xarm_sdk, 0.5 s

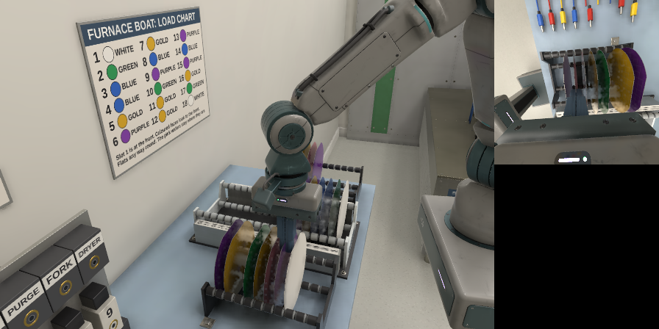R 471 226 151, 0 0 -100, 99 -17 0, 0. Base. Camera 404 749 572, 22 -87 -44, -97 -22 -5
arm.set_servo_cartesian([470.6, 226.1, 151.0, -179.8, 0.1, 80.1])
arm.set_gripper_position(0)
base.move(0.0, 0.0, 0.0)

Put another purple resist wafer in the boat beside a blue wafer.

arm.set_servo_cartesian([467.0, 202.3, 245.9, -179.8, 0.1, 80.0])
base.move(0.2, 0.0, 0.0)
